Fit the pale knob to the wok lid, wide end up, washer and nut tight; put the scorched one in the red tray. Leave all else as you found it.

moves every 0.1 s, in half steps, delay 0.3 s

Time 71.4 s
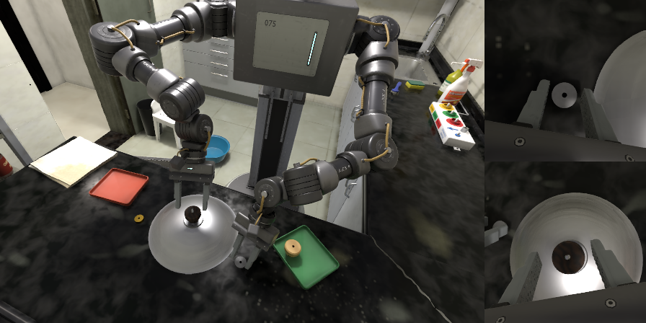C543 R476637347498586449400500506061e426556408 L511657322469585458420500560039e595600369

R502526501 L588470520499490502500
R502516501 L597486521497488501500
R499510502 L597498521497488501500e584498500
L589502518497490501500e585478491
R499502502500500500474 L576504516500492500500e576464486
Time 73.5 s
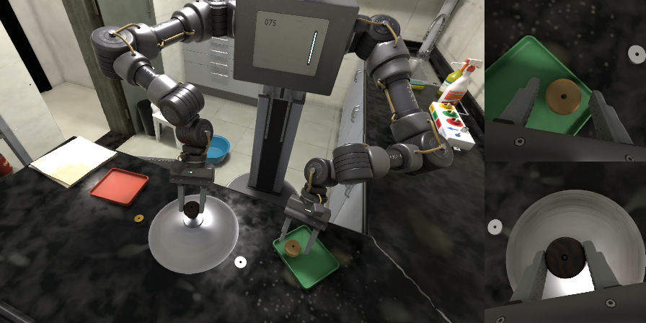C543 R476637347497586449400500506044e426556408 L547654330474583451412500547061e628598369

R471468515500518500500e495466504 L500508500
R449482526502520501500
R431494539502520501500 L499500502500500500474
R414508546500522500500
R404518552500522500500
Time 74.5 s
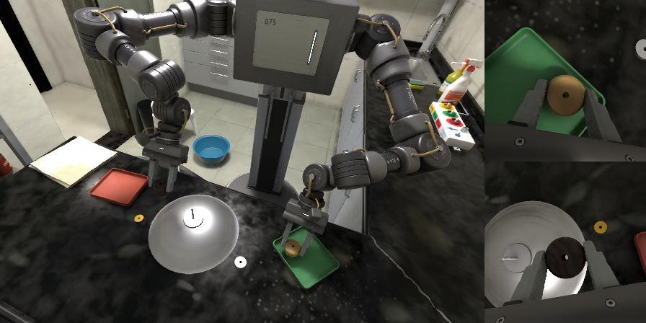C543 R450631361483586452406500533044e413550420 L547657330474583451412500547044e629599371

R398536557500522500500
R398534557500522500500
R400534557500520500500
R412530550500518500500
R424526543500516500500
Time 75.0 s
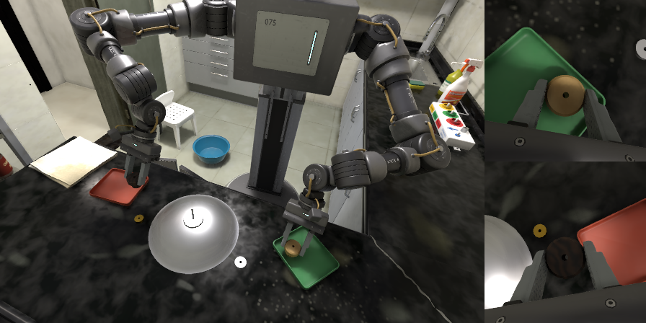C543 R423641376474586456414500552044e398556443 L547657330474583451412500547044e629599371

R447516530499512502500
R466510518500508500500
R485504509
R492502504
hold
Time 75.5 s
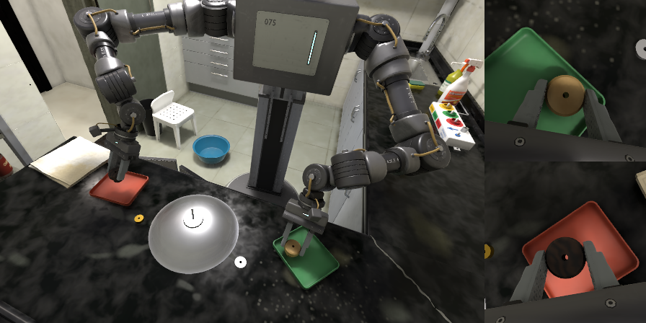C543 R408646384469586459421500561044e393558456 L547657330474583451412500547044e629599371

hold
hold
R500506500e502494494 L500494500
R500514500e506500492 L500484500500502500500
R501522498 L493470503500506500500
R502530501 L485462505500510500500
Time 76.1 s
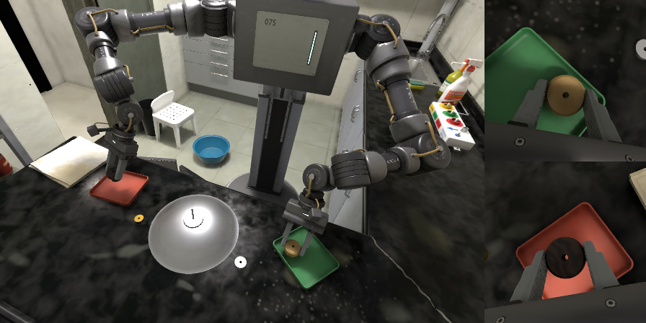C543 R406647385469586460422500562044e393558457 L547657330474583451412500547044e629599370

R500534500 L463454509500512500500
R499536502 L443452513500512500500
R500530500 L420452519500514500500e427464469
R500524500 L404456523500514500500e415450465
R500514500 L395458524500514500500e409436464
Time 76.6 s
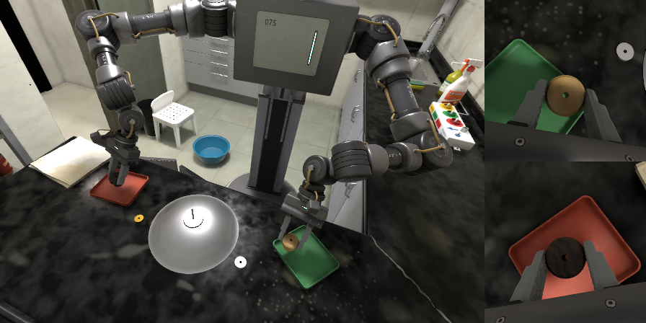C543 R406653385469586460422500562044e393560456 L542649332471583452415500553044e626596368

R500510500 L397460525500516500500e407440474
L397460525500516500500e408438480
R502502501500500500517 L396460527500514500500e406448490
L395460524500514500500
L394462526500514500500
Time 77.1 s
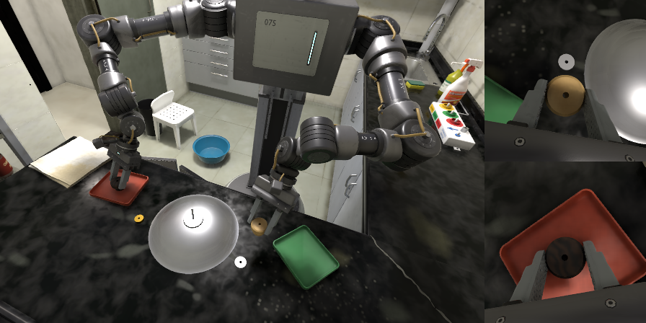C543 R406658385468586460422500562044e394563456 L519639337465583456422500563044e607585361

R500500500 L398464524500514500500
L404470525500514500500
L414482522502516501500
L422494520500516500500
L434502516499514502500
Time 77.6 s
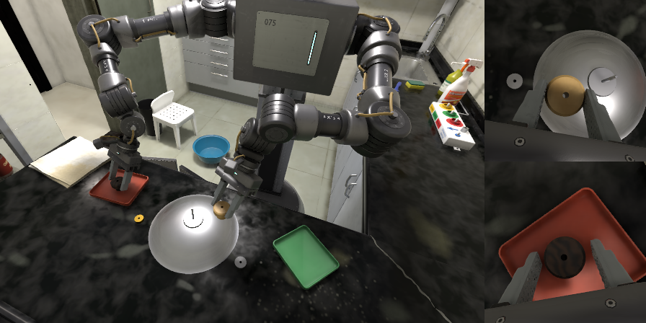C543 R406658385469586460422500562061e394563456 L494630343461583461430501571044e584574361

L448506514499510502500
L465510510501508503500
L478508507
L491506503500502500500
hold
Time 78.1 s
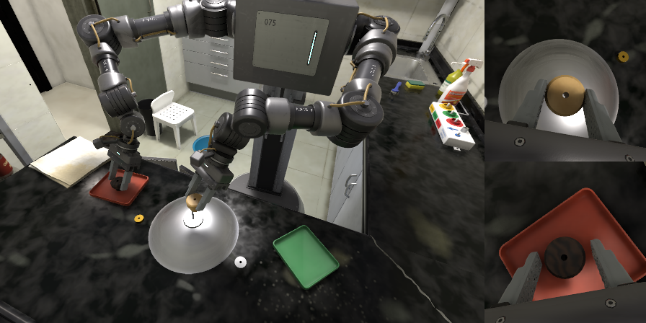C543 R406658385469586460422500562061e394563456 L476630347456583466439500579044e568572366

hold
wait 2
L501500498
L501504498
L500508500
L502510501
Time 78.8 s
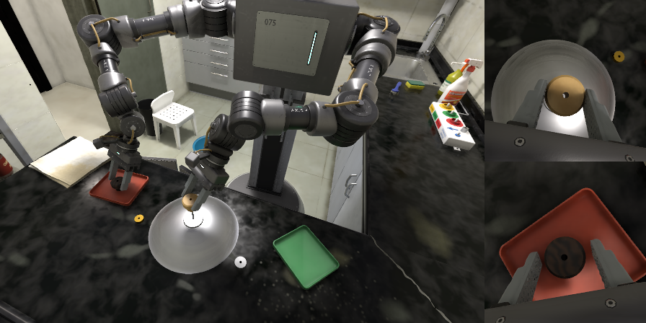C543 R406658385469586460422500562061e394563456 L475631348456583466439500580044e567572367

L500510500
L500512500
L500512500
L502512501
L502512501
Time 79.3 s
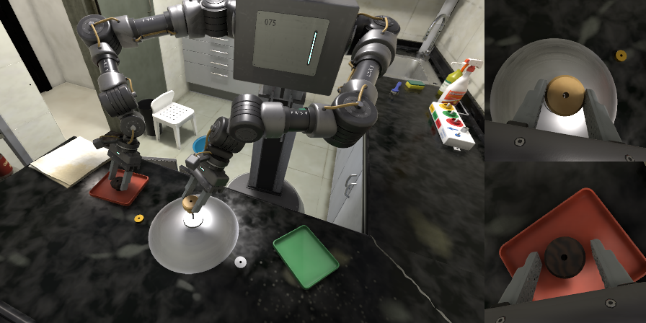C543 R406658385469586460422500562061e394563456 L475633347456583466439500580044e567573367

L502512501
L500512500
L500510500
L500512500
L500510500
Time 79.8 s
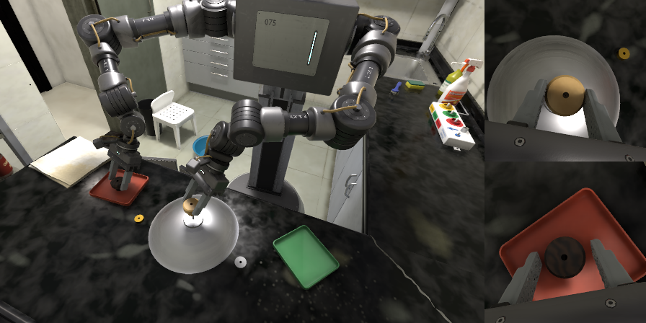C543 R406658385469586460422500562061e394563456 L475636348456583466439500580044e568575367

L500512500
L502512501
L502512501
L501512498
L500512500
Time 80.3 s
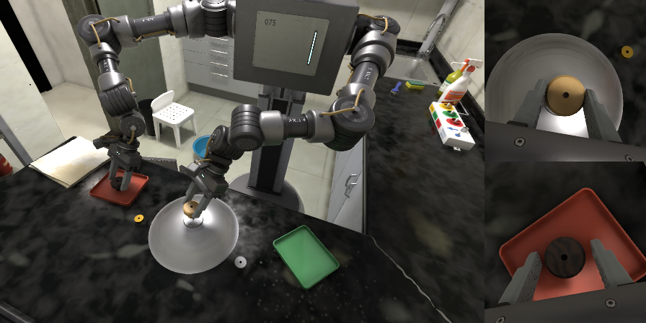C543 R406658385469586460422500562061e394563456 L475639348456583466439500580044e568576368

L500512500
L502510501
L502510501
L500512500
L500512500
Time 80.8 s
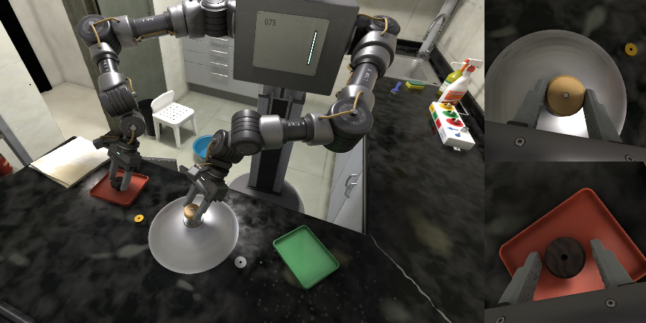C543 R406658385469586460422500562061e394563456 L475642348456583466439500580044e568578368

L500508500
hold
L500502500500500500517
hold
hold
